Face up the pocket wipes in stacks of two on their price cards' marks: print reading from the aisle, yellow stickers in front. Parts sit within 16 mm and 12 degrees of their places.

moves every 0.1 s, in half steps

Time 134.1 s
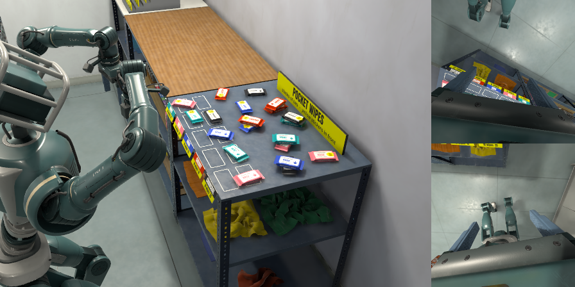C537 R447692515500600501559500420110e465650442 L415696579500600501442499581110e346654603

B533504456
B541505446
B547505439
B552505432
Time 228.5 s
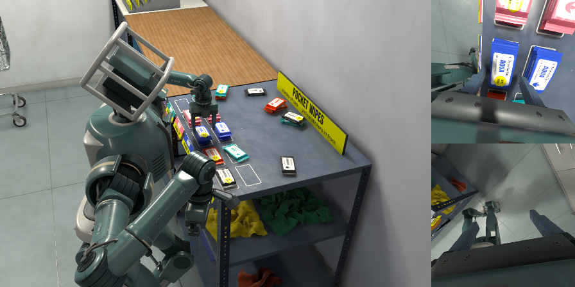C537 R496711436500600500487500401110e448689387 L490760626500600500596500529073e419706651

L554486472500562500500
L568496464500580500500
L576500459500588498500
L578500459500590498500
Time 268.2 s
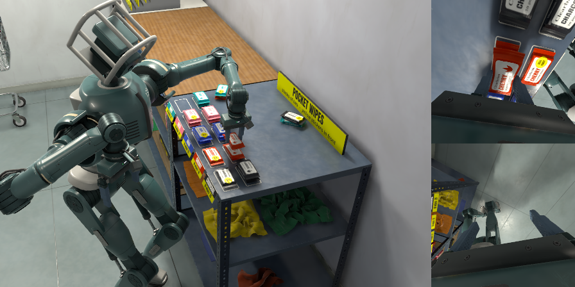C537 R440711474500600500452500412110e377689446 L521756603496599512406500466044e507698669

L502526499501498502500
L504546498503498501500
L502544499
L500528500
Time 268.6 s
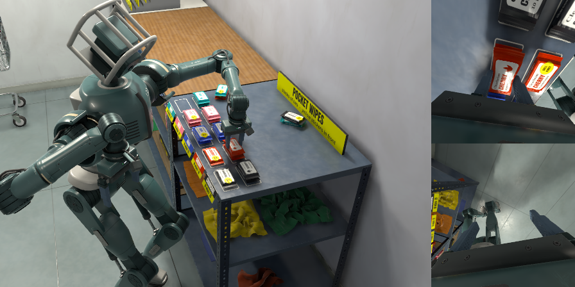C537 R440711474500600500452500412110e377689446 L521763602495599514406500466044e508701668

L501514502
hold
L500500500
hold
L500500500500500500530
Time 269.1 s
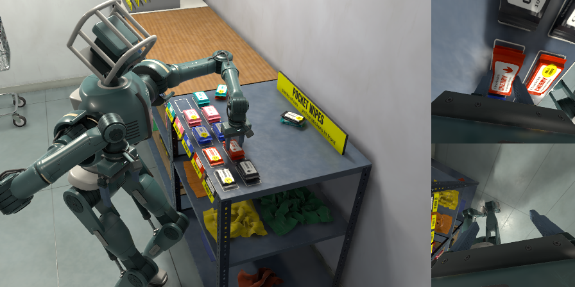C537 R440711474500600500452500412110e377689446 L521765602495599513406500465044e508701668

L500498500
hold
L500498500
L500494500
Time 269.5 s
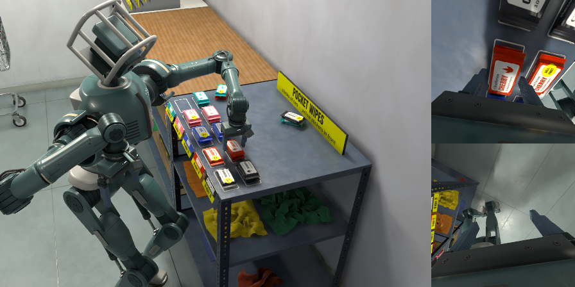C537 R440711474500600500452500412110e377689446 L521765602495599514406500465074e508701668

L500478500
L504464503500498500500
L522456518497494499500
L544456537495490498500
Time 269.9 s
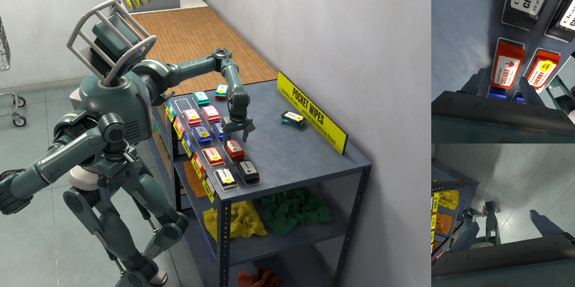C537 R440711474500600500452500412110e377689446 L523758604495599513407500464074e507699670

L567474559492484497500
L588492576491480495500
L599500584490478493500
L599500584490478493500
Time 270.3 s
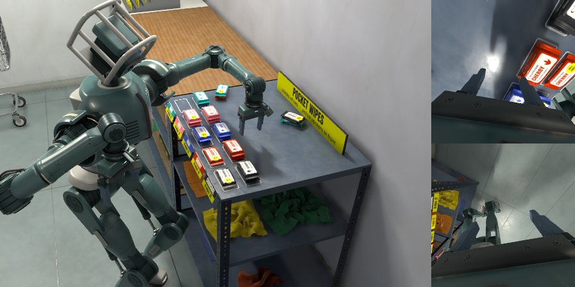C537 R440711474500600500452500412110e377689446 L541755619497600505413500451074e500700678

L597500585490478493500e482498517
L599500584489478492500e493498508
L599500584491478491500e503498496
L599502584491478491500
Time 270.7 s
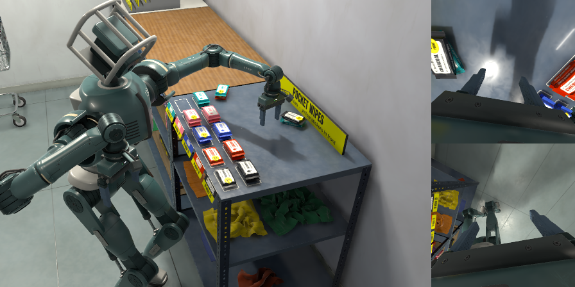C537 R440711474500600500452500412110e378690446 L562755638501600497422499437074e498700680

L601500583493478490500
L598500582493478490500
L587500572493480490500
L575502562496482491500
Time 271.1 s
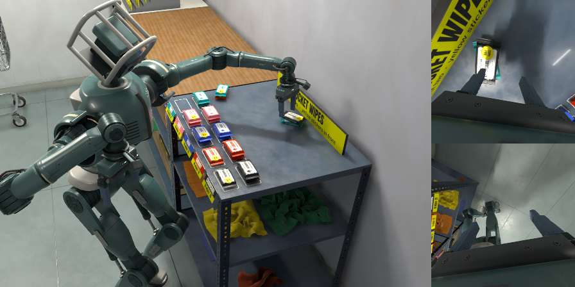C537 R440711474500600500452500412110e378690446 L580755654507599492432499426074e504700674

L548504537499490494500
L521506512500496496500
L507504501
hold
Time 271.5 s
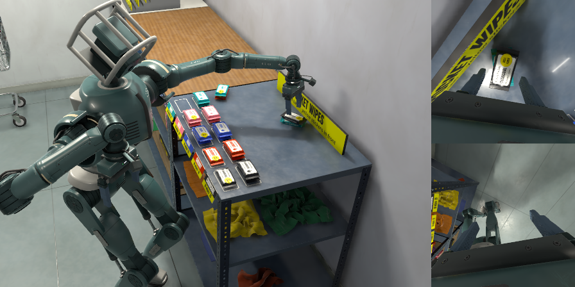C537 R440711474500600500452500412110e378690446 L588756661511599491437500422074e507701669

hold
hold
hold
L501524497
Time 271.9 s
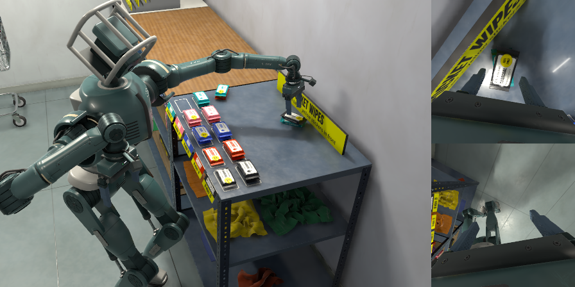C537 R440711474500600500452500412110e378690446 L589756661511599491437500422074e507701669

L503546496501502502500
L503546496
L501530497
L500512500
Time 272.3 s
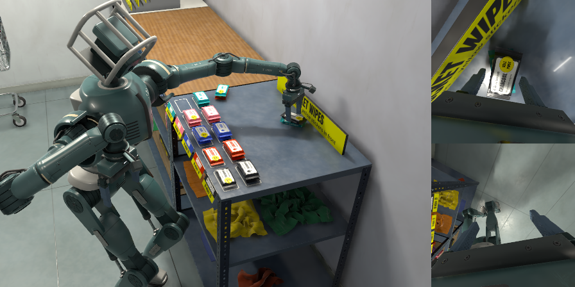C537 R440711474500600500452500412110e378690446 L589764660510599492437500423074e508704667

hold
L500500500
hold
L500500500500500500470
L500498500
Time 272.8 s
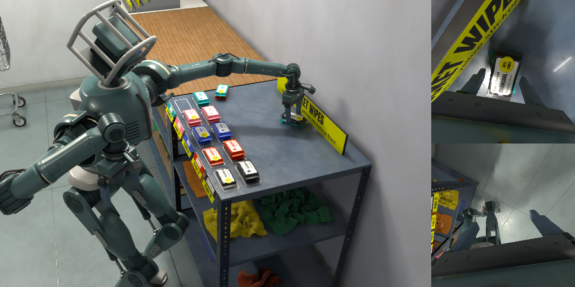C537 R440711474500600500452500412110e378690446 L589765660510599491437500423074e508704667

hold
L500496500
hold
L500498500
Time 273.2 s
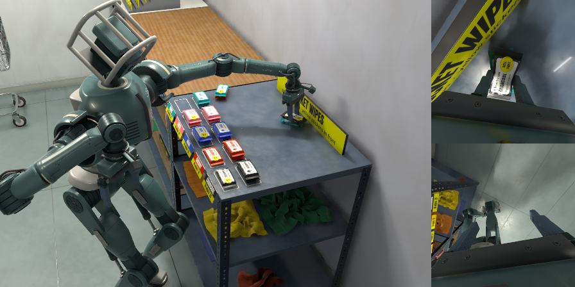C537 R440711474500600500452500412110e378690446 L589764660510599491437500423044e508704667

L500494500500500500497
L496480495
L489466485500502500500
L468458460500508500500
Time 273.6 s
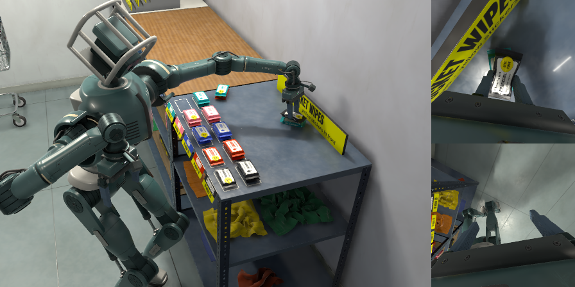C537 R440711474500600500452500412110e378690446 L588760659510599491436500423041e507703669

L446460428498512501500
L430476407498514501500
L421492398500514500500e474490530
L420500394498516501503
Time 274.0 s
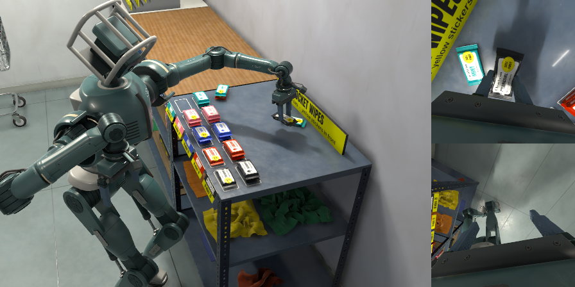C537 R440711474500600500452500412110e378690446 L574754640510599491429501430041e501700677

L419502392498516501500
L420502394499516503500
L419500392499516503497
L418500390498516501500
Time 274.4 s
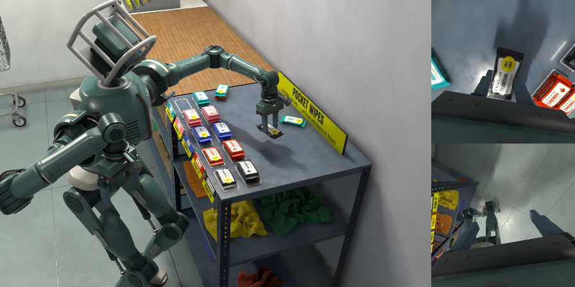C537 R440711474500600500452500412110e378690446 L557754618509599489421500439043e500700678

L419500392498518501500
L418500395499518503500e531492461
L420502396501516502500e534488455
L420500394500516500500
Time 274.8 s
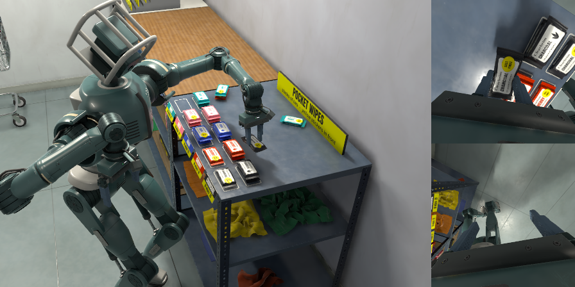C537 R440711474500600500452500412110e378689446 L539755595507599488414500449042e506699670

L420500394500516500500
L420500394498516501500
L421500398498516501500
L428500408500514500500e533488414
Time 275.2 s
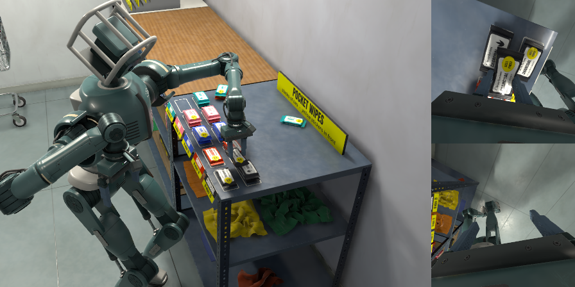C537 R440711474500600500452500412110e378690446 L522755572506599487408500460042e515698654

L440502424500512500500
L465504453498508501500
L486506480
L497502495
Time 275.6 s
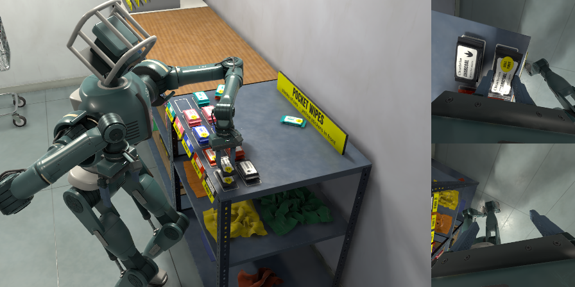C537 R440711474500600500452500412110e378690446 L513755560505599487406500465042e519697642

hold
hold
hold
L501526502
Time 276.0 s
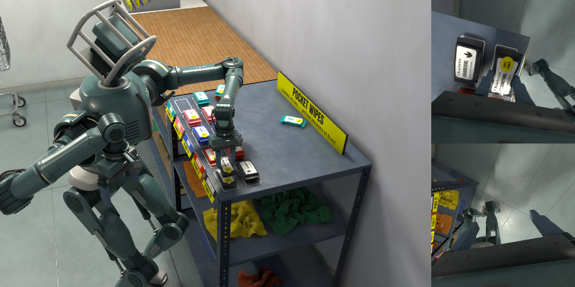C537 R440711474500600500452500412110e378690446 L513755560505599486406500465042e519697642

L503550501503500501500
L503548501
L500528500
L499512503
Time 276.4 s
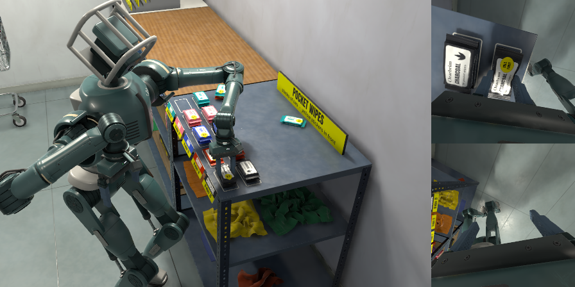C537 R440711474500600500452500412110e378690446 L513764560504599487406500465042e519701641

hold
L500502500
hold
L500500500
hold
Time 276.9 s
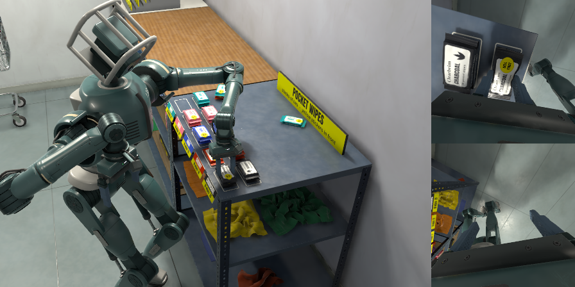C537 R440711474500600500452500412110e378690446 L513765560505599487406500465042e519702641

L500500500500500500531
L500498500
hold
L500496500
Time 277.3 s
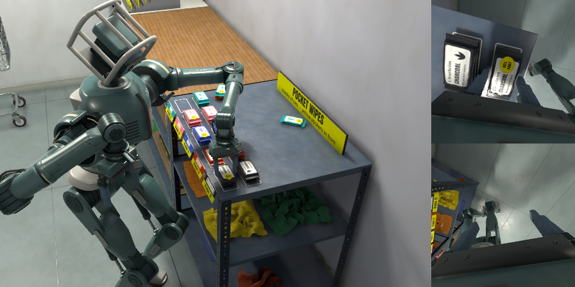C537 R440711474500600500452500412110e378690446 L513764560505599487406500465065e519702641

L500488500
L500474500
L510466511
L525472530500496500500
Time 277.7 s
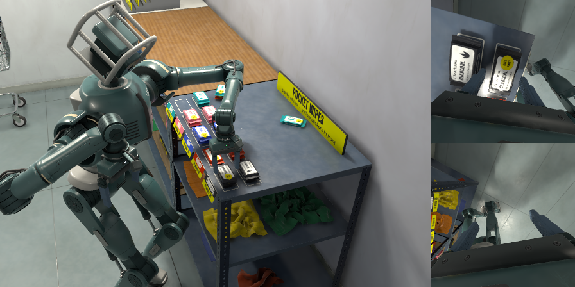C537 R440711474500600500452500412110e378690446 L514760561505599487406500465073e519700643

L544484557500492500500
L562492581500490500500
L571498595500488500500
L575500600500486500500e460502585
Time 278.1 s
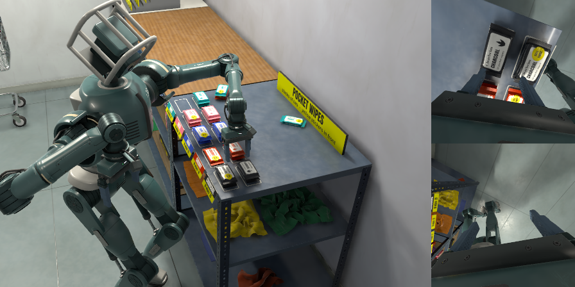C537 R440711474500600500452500412110e378690446 L526757577506599488409500459073e513700658

L578500600499486498500e458496575
L578500600499486498500
L575502600500486500500
L575500600500486500500
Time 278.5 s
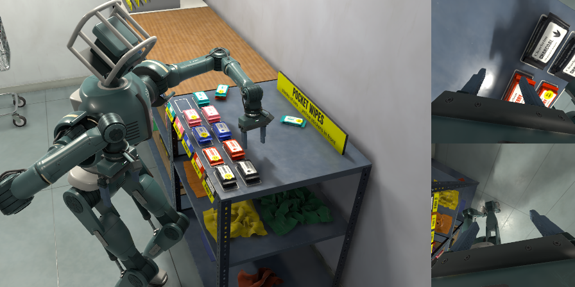C537 R440711474500600500452500412110e378690446 L543757599507599488414500449073e505700673

L575500600502486499500
L575500600502488499500
L577502599500488500500
L577500599500486500500e491496509
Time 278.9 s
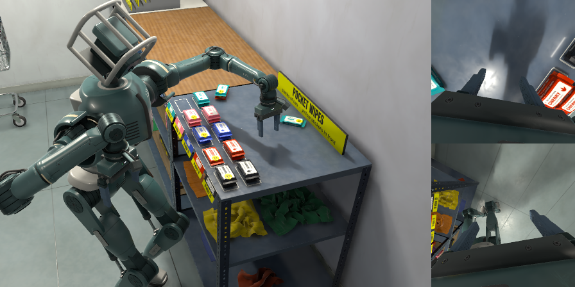C537 R440711474500600500452500412110e378690446 L559758621508599488419499441073e500701678

L577500599501486497500e498492501
L577498599501486497500
L575500600502486499500
L577500599502486499500
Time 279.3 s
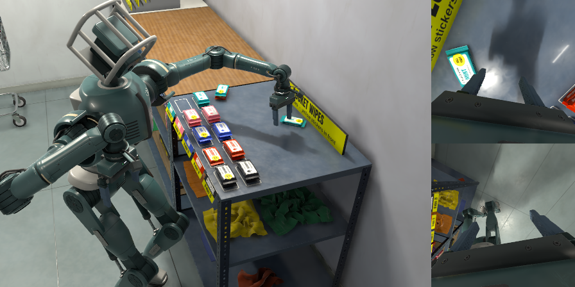C537 R440711474500600500452500412110e377690446 L576757643509599489426499433073e501701677

L572504592501488497500
L564510580501490497500
L548514559502492499500
L524516528
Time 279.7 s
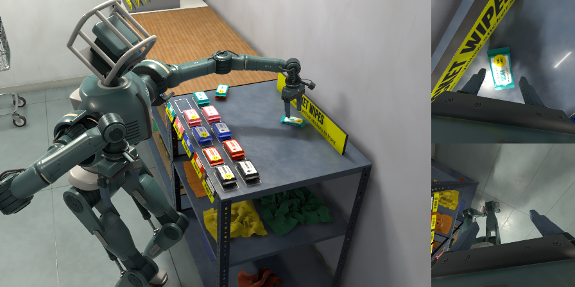C537 R440711474500600500452500412110e377689446 L589759661510599490431499427073e509702667

L508512507502498499500
hold
hold
L502500499
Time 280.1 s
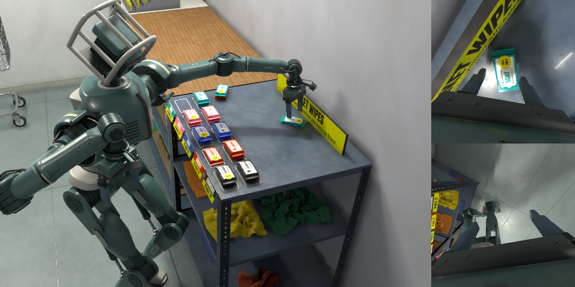C537 R440711474500600500452500412110e378689446 L590761662510599490432500427073e510703666

hold
L499500498500494500500
L498500496499480498500
L496500495499464498500
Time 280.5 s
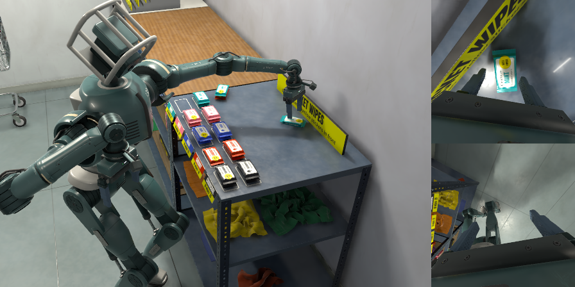C537 R440711474500600500452500412110e378689446 L590761661512599491440500420073e509703667

L494500492500448500500
L494500492500452500500
L497500495500472500500
hold
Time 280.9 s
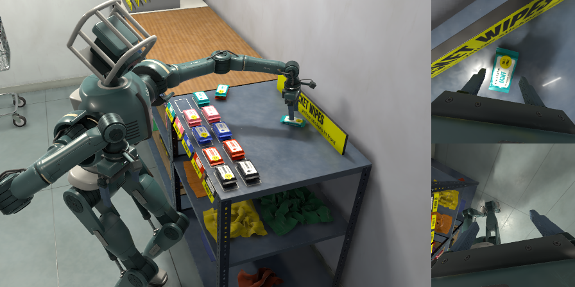C537 R440711474500600500452500412110e378689446 L589761660514599495464500407073e507702670

hold
hold
L498526501498496501500
L498548501498494501500
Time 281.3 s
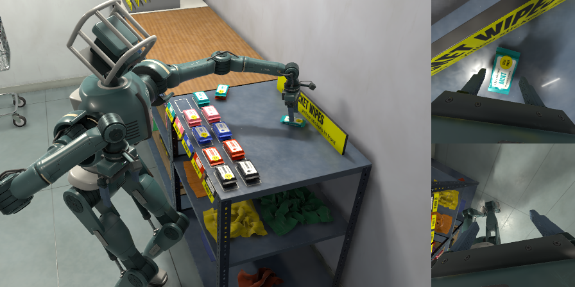C537 R440711474500600500452500412110e378689446 L589765660513599495466500406073e507703670

L498546501
L500528500500498500500
L500512500
hold
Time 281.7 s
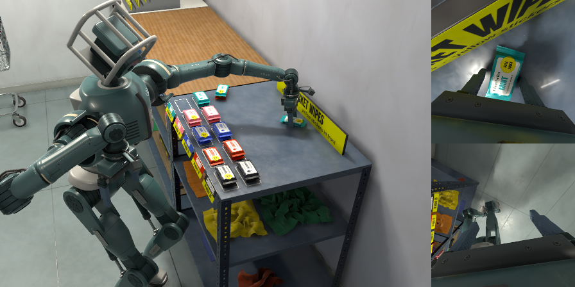C537 R440711474500600500452500412110e378689446 L589770660513599495468500405073e507706669

hold
L500500500500500500471
L500498500
hold
L500496500
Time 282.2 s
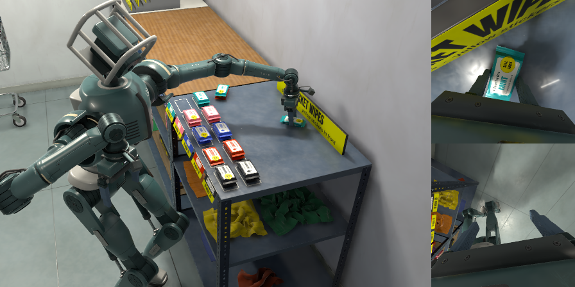C537 R440711474500600500452500412110e378689446 L589770660513599495468500405051e507706669

hold
L497494499500502500497
L481480498500508500500
L460464499500518500500
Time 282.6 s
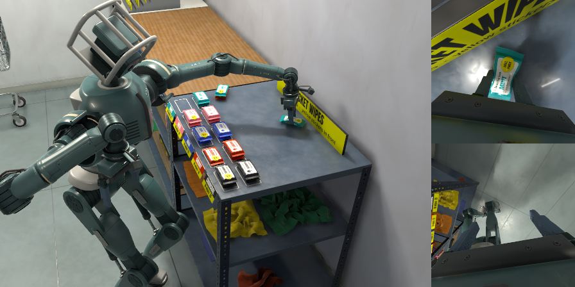C537 R440711474500600500452500412110e378689446 L587768660513599495465500406042e506705671

L427446499500530500500
L399436496500542500500
L381452496501550502500
L372478496499554503503
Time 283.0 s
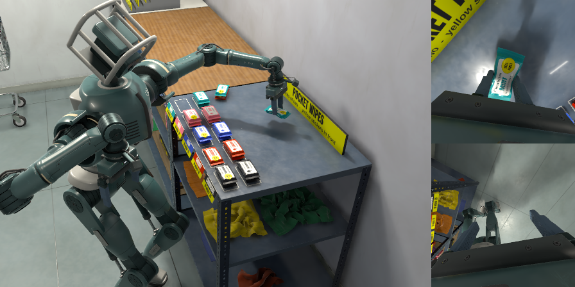C537 R440711474500600500452500412110e378689446 L567756660512599492440501420042e490702688

L370494495499554503500
L368500496499556503500
Re500500500 L370502495499556503497e402510541
L370502495498556501500e400516531
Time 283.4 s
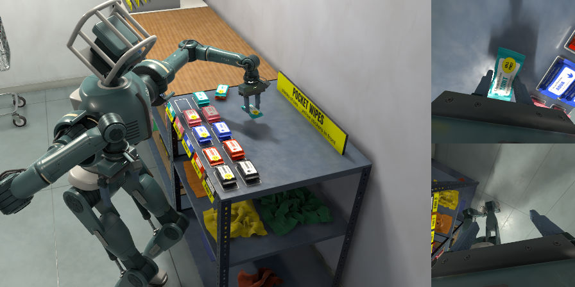C537 R440711474500600500452500412110e378689446 L539755659507599489413501451042e468703699

L370500495498556501500
L368502496499556503500
L380502494499550503500
L396502495499544503500e413512503
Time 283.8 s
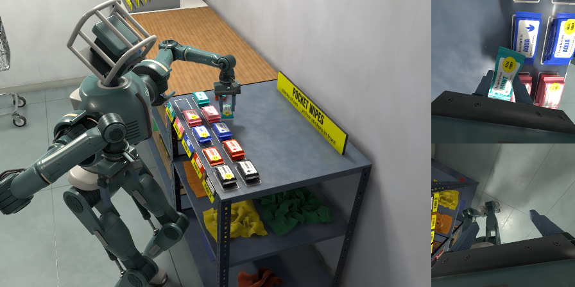C537 R440711474500600500452500412110e377689446 L512755658502599486401501489042e446705703

L431504499499530503500
L469506499499514503500
L491506500
hold
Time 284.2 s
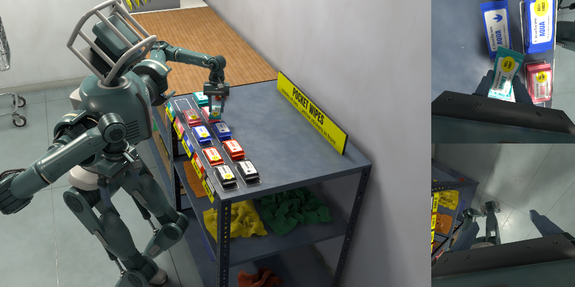C537 R440711474500600500452500412110e377689446 L502756657499599486400500503042e438706703

hold
L500500500500500500500
hold
B500500501
B500500503
B500501506
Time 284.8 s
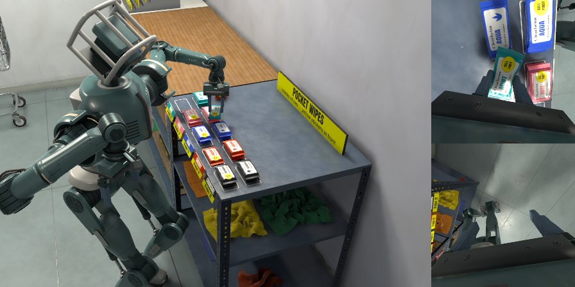C537 R440711474500600500452500412110e378689446 L502756658499599486400500503042e437706703

B499501508
B499502510
B499502512
B498502514
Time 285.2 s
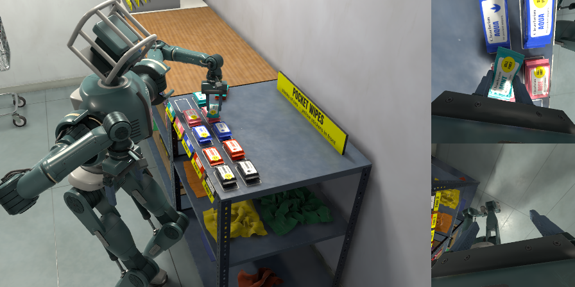C537 R443711476500600500455500411110e382689446 L499756661500599486400500500042e434706704

B498502515
B498502516
B499503517
B498503517
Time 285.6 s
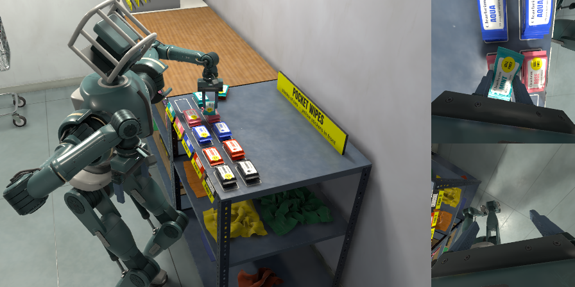C537 R448711479500600500459500409110e388689446 L495756667501599486400500495042e427706707

B498503516
B498502516
B499502515
B499502513
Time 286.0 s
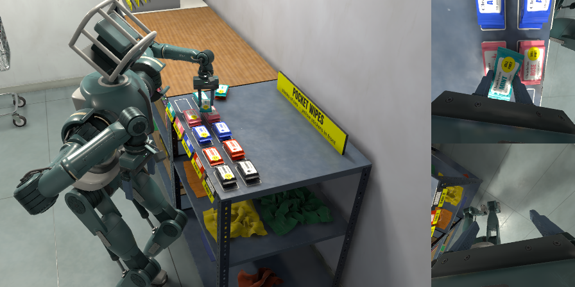C537 R452711482500600500464500407110e394689447 L490756672501599486400500490042e420706709

B499502511
B499501509
B499501507
B500501504
